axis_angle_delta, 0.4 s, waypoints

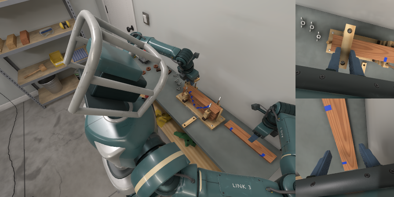R 545 -297 71, 0 0 -100, 100 0 0, 66. L 474 96 180, 34 0 -94, 0 -100 0, 21. Base. Camera 6 -294 750, 27 59 -76, 84 -53 -11

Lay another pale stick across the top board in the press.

right position: 0.0 0.0 0.0
left position: 0.0 0.0 -1.1; rotation: -0.89 -0.22 0.41 0.1; gripper: 0.0
